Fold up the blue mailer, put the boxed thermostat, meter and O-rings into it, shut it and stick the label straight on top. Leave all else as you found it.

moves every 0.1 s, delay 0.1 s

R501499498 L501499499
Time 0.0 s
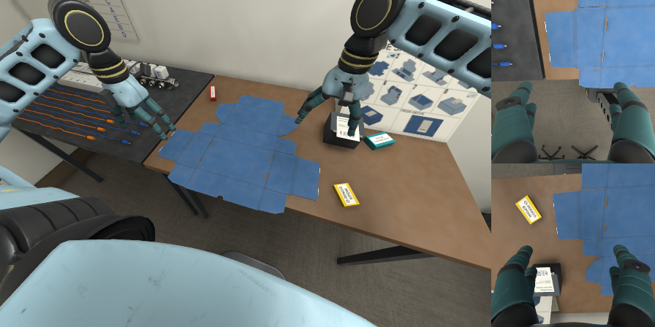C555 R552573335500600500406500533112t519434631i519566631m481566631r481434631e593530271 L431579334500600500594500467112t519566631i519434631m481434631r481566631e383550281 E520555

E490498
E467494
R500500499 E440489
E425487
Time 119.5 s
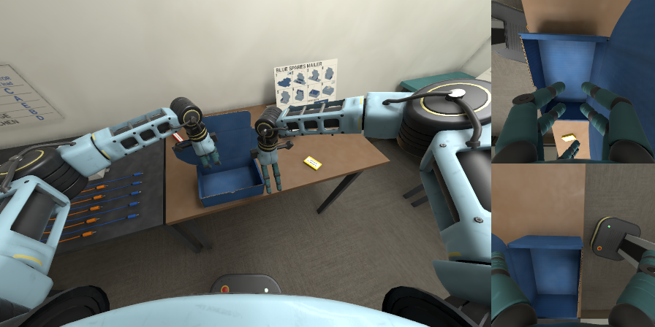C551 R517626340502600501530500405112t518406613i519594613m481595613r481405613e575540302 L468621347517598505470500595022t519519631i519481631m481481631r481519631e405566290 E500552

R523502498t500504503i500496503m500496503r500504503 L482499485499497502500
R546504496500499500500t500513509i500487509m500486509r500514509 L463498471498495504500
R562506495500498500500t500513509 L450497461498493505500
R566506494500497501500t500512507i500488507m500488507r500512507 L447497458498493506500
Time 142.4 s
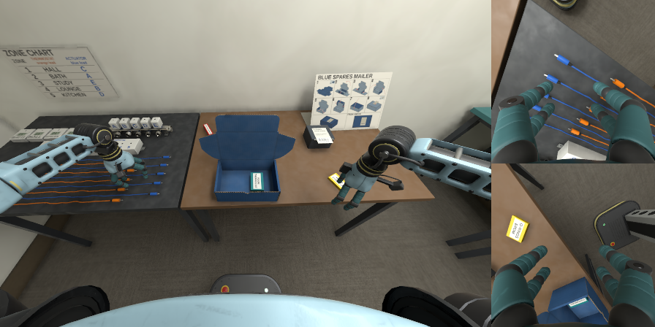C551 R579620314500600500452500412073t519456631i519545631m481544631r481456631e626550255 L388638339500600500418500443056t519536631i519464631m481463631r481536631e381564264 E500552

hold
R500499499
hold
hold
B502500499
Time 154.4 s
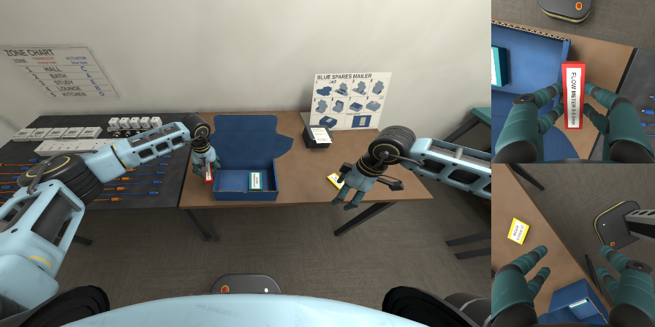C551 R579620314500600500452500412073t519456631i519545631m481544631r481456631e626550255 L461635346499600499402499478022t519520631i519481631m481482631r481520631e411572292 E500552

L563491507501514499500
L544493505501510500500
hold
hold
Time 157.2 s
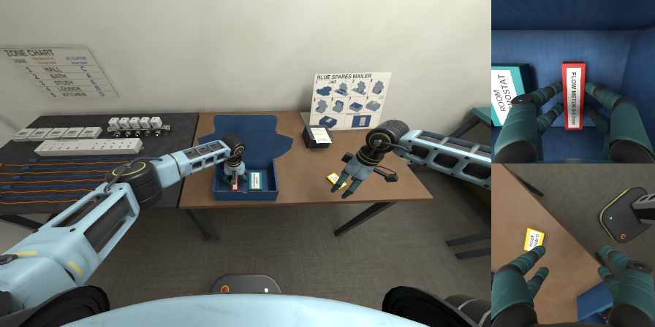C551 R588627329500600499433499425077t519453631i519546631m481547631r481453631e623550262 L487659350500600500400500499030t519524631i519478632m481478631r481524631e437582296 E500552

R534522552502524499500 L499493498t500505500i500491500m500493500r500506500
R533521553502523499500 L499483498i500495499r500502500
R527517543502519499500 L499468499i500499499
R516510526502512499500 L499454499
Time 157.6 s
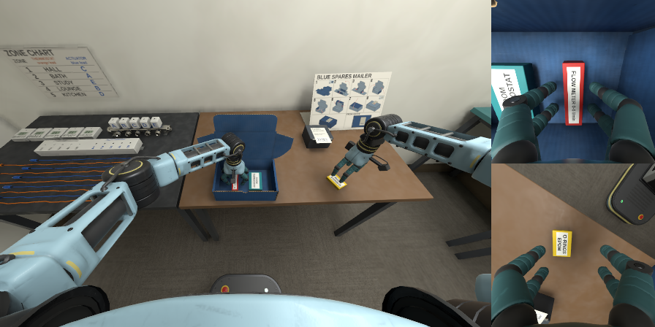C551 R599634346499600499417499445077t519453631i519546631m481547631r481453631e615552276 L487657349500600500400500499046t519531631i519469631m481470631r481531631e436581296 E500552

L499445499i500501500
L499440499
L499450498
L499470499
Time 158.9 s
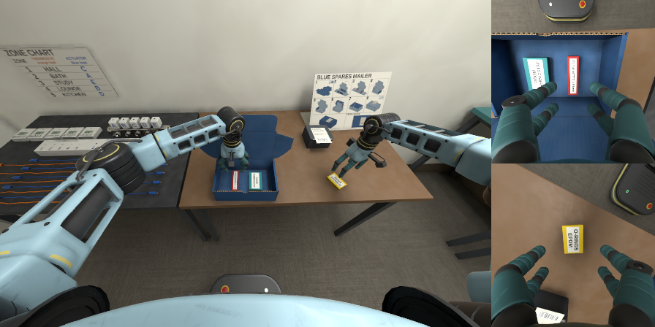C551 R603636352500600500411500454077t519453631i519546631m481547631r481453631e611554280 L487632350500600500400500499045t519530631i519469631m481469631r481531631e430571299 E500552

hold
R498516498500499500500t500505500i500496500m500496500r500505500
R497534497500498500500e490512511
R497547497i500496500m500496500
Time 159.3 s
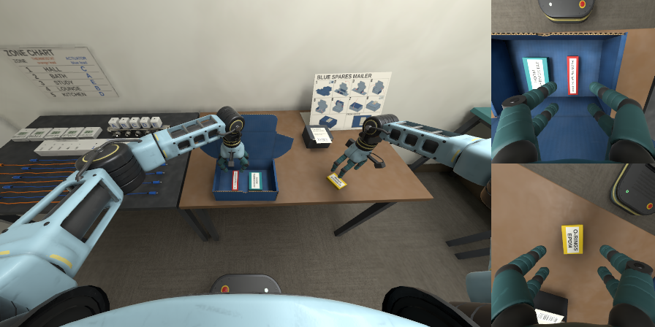C551 R602639352500600500412500453073t519456631i519545631m481546631r481455631e611554281 L487632350500600500400500499045t519530631i519469631m481469631r481531631e430571299 E500552

R497548498500498499500t500504500i500494500m500495500r500505500
R498541498t500501500i500499500m500498500r500501500
R499531498
R499518498501500500500t500499500
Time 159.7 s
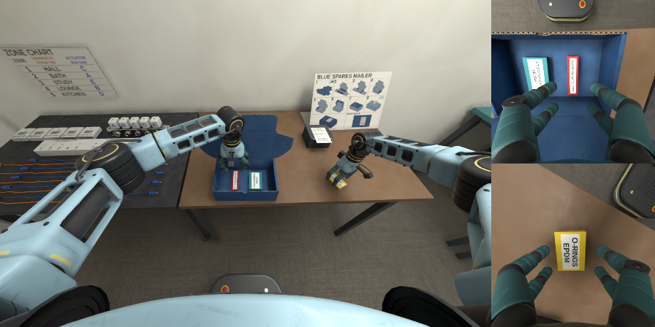C551 R602655352500600499413500451066t519459631i519541631m481542631r481459631e606561285 L487631349500600500400500499045t519530631i519469631m481469631r481531631e430571299 E500552

Rt500499500
hold
hold
Rt500505500i500495500m500495500r500505500 L483497489500507500500
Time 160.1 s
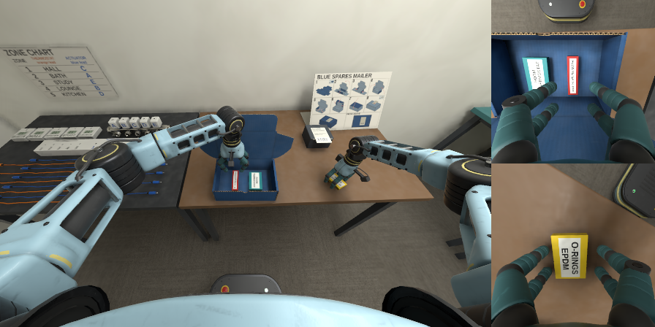C551 R602658352500600500413500451068t519458631i519542631m481542631r481459631e605564286 L487631350500600500400500499045t519530631i519469631m481469631r481531631e430571299 E500552

L466494480500514500500
Rt500505500i500495500r500505500 L454492474500519500500
Rt500505500i500495500m500495500r500505500 L450491472499521499500
Rt500505500i500495500m500495500r500505500 L450491472499521500500
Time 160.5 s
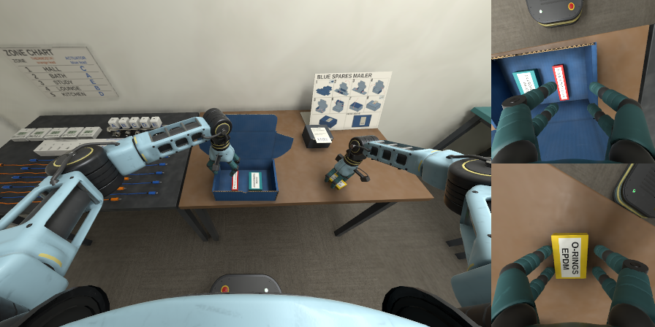C551 R602659352500600500413500451059t519463631i519538631m481538631r481463631e605564286 L478630344500600501401500512045t519530631i519469631m481469631r481531631e418570296 E500552

Rt500505500i500495500m500495500r500505500 L451492472499521500500
Rt500505500i500495500m500495500r500505500 L452492472499522500500e456489474
R499496499t500505500i500495500m500495500r500505500 L452492472499522500500
R498479499t500499500i500499500m500499500r500501500 L451491471499522500500
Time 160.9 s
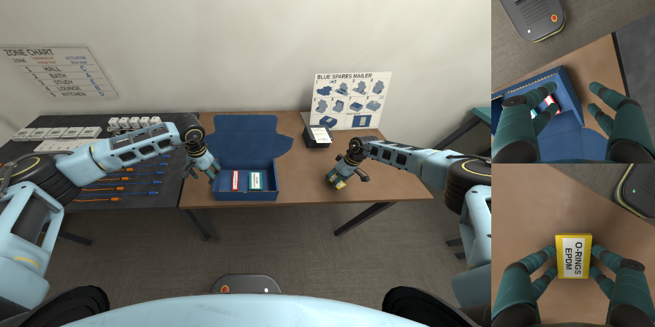C551 R602658352500600500413500451048t519469631i519533631m481532631r481468631e605564286 L460627334500600501409500541045t519530631i519469631m481469631r481531631e401568287 E500552

R495461499t500504499i500492498m500492498r500507498 L451491471499521501500
R480454498500503500500t500510498i500484497m500484497r500515497 L451491471499521501500
R464459498500506500500t500514497i500479495m500479495r500521495 L451492472499521500500
R447471498500508500500m500480495 L451492472499521500500
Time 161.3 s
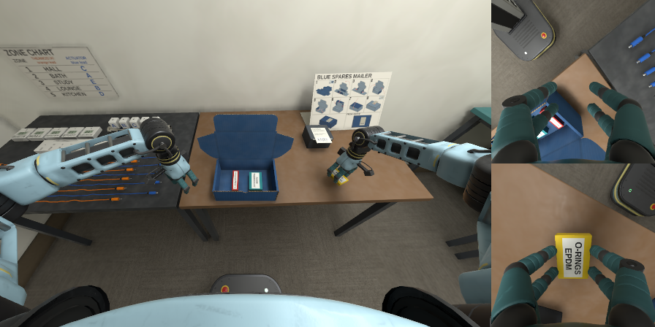C551 R598647352500600500412500453045t519470631i519531631m481530631r481469631e608558284 L443624324500600501422499563045t519530631i519469631m481469631r481531631e387564275 E500552

R438482498500509500500r500520495 L451492472499522500500
R434488498499510500500 L452492472499522500500
R433490498499511501500 L455492474499520501500
R433490497500511501500e476494521 L468494481499514501500
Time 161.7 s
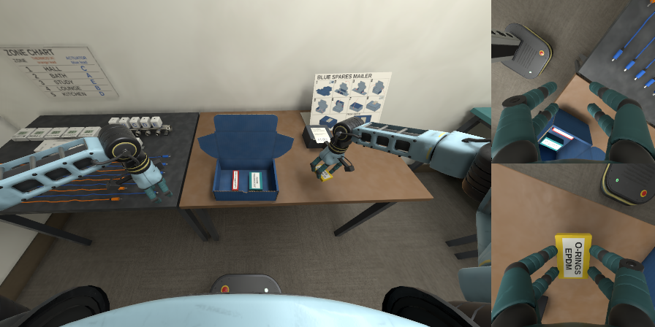C551 R577640351501600500407501463044t519471631i519531631m481530631r481470631e606554286 L427621314501600501441500581045t519530631i519469631m481469631r481531631e378559258 E500552

R433490497500510501500e473493522
R434490498500510501500
R434491499500510501500
R434491498500510501500
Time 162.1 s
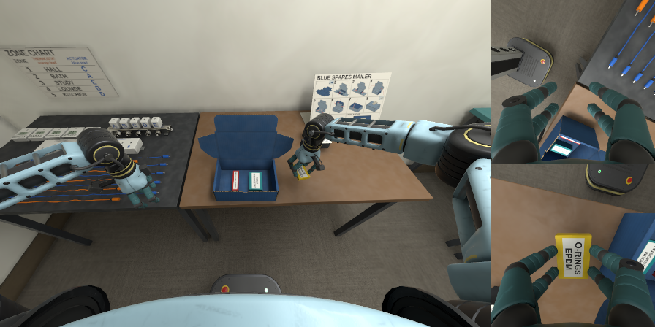C551 R554637351501600500403501476044t519471631i519531631m481530631r481470631e597552294 L421621311500600500449500586045t519530631i519469631m481469631r481531631e375557250 E500552

R434490497500510500500
R434490497500510500500
R434490497500510501500
R434490498500510501500
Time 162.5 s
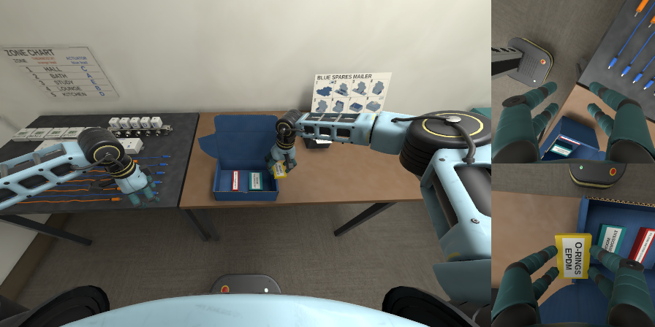C551 R530634350501600500401501488044t519471631i519531631m481530631r481470631e584551300 L421621311500600500449500586045t519530631i519469631m481469631r481531631e375557250 E500552

R438491498501510501500
R457494498
R479497497
R495498498500501501500
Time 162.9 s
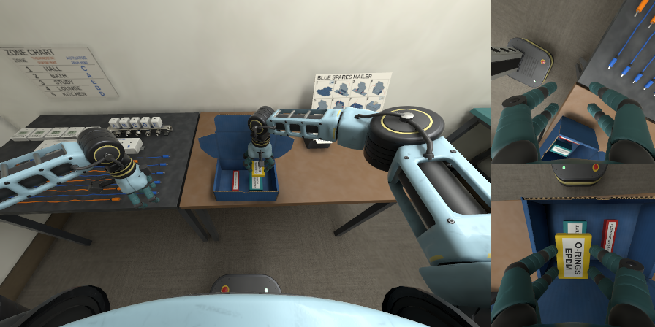C551 R511632349501600500400501498044t519471631i519531631m481530631r481470631e569552304 L421621311500600500449500586045t519530631i519469631m481469631r481531631e376557250 E500552

hold
hold
hold
R500500499
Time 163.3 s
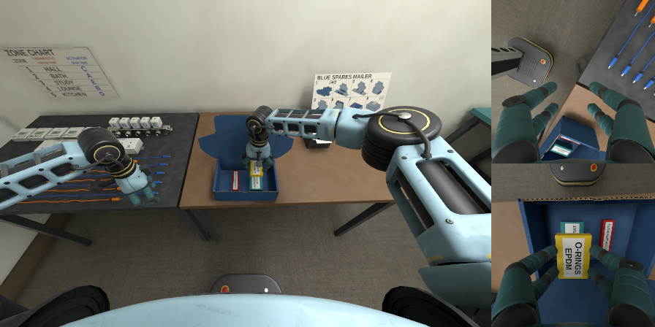C551 R510631349500600500400500499044t519471631i519531631m481530631r481470631e567552304 L421620311500600500449500586045t519530631i519469631m481469631r481531631e375557250 E500552

hold
hold
L502499499
hold
hold
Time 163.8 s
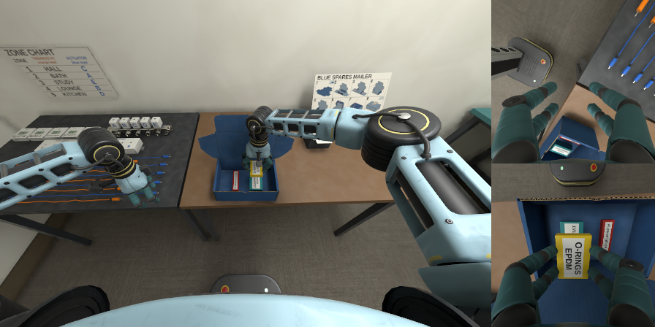C551 R510631349500600500400500499044t519471631i519531631m481530631r481470631e568552304 L421621311500600500449500586045t519530631i519469631m481469631r481531631e376557250 E500552

hold
R501518499
R501537499
R501547499
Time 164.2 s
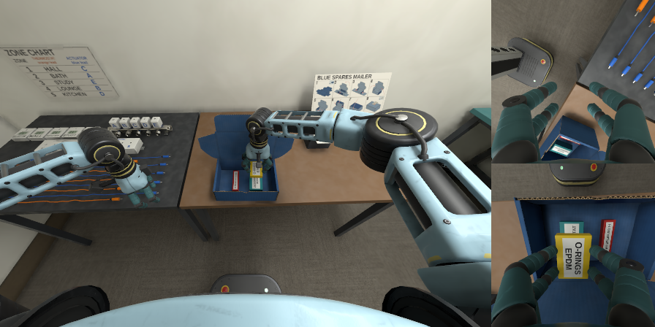C551 R510635349500600500400500499044t519471631i519531631m481530631r481470631e567553304 L421621311500600500449500586045t519530631i519469631m481469631r481531631e376557250 E500552

R501544499
R501536498
R501528498
R502518498
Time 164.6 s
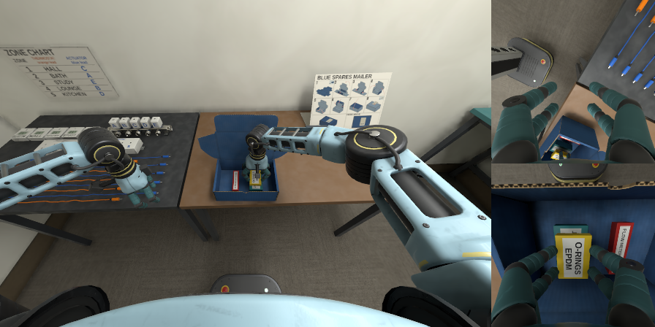C551 R510650349500600499400500499044t519471631i519531631m481530631r481470631e563562304 L421621311500600500449500586045t519530631i519469631m481469631r481531631e376557250 E500552

R502508499501500500500
hold
hold
L501500500
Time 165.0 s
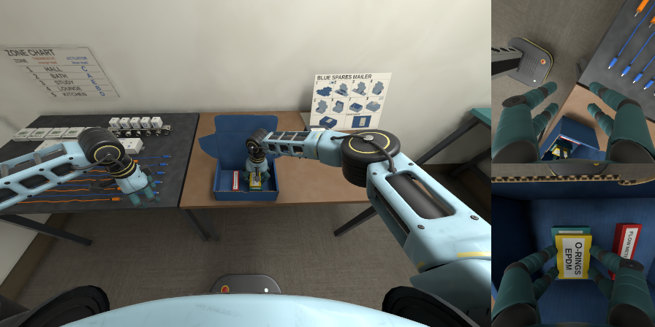C551 R510653350500600500400500499044t519471631i519531631m481530631r481470631e562564304 L421621311500600500449500586045t519530631i519469631m481469631r481531631e376557251 E500552

R501500499
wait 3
Rt500511498i500483496m500483496r500517496 L514491517502505500500t500499500i500501500m500501500r500499500
Rt500504499i500493499m500493499r500507499 L527483535504510500500t500497500i500505500m500506499r500494499
Rt500499500i500501500m500501500r500499500 L536477548505513500500t499500500i500501500m500501500r500499500
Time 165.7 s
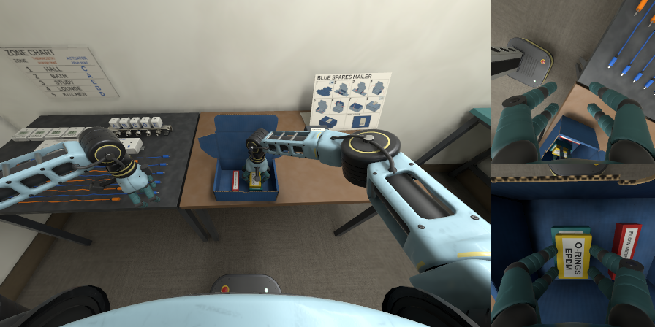C551 R510652350500600500400500499044t519471631i519531631m481530631r481470631e562564304 L422620313500600500450500587045t519530631i519469631m481469631r481531631e376557252 E500552

Rt500497500i500503500m500503500r500497500 L539476551505514501500t499500500
Rt500496500i500504500m500504500r500496500 L539475551506514501500t500501500
R501496499t500490500i500510500m500510500r500490500 L539475551507514501500
R501478499i500508500 L539475551507514500500
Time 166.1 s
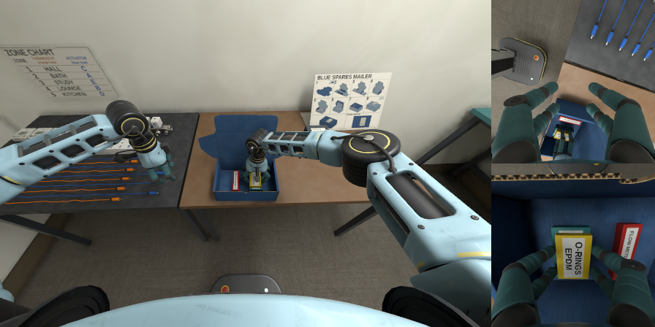C551 R510653349500600500400500499050t519467631i519534631m481533631r481467631e562564303 L434612330500600505465495593043t518529631i519471631m481471631r481529631e384560270 E500552

R501458498i500505500m500506500r500494500 L539475550507514500500
R501443498501498500500m500502500 L539475550507514501500e541489540
R501437498503495500500 L539475551507514501500
R501438498506489500500 L539474551507514501500
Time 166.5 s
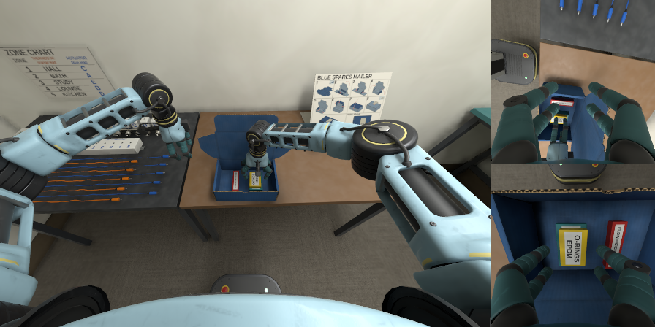C551 R510641349500600501400500498066t519459631i519541631m481541631r481459631e566557304 L447604349501599512481489598043t519530631i519471631m481471631r481529631e397558285 E500552

R501442498508484499500 L537476548506514500500
R501447497510481499500 L526483533505510500500
R501451497510480499500
R500453497511480500500
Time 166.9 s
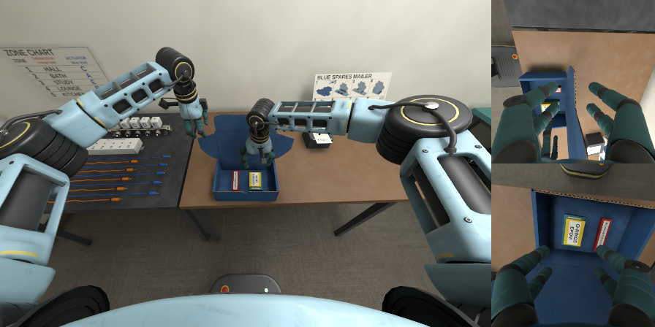C551 R510621349499599510402501482066t519459631i519541631m481541631r481459631e572545303 L459596366503599517497483599043t519530631i519471631m481471631r481529631e412554295 E500552

R499454497511480500500
R500454498511479499500
R501455499511479499500
R503456499510480499500
